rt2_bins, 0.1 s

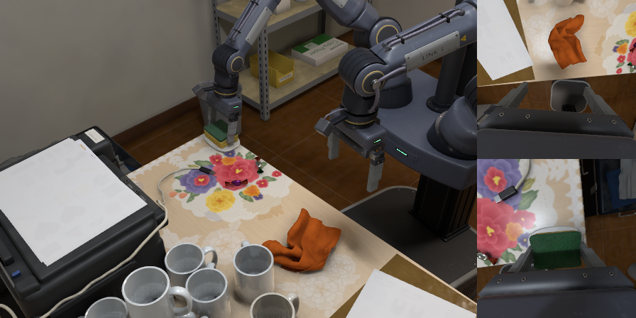R 549 -291 32, 21 3 -98, 12 -99 0, 84. L 496 208 221, 0 0 -100, 0 -100 0, 110. Camera 1045 777 893, -35 -69 -64, -86 50 -6

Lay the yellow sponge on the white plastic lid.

0 128 128 128 128 128 128 0 128 128 128 128 128 128 0
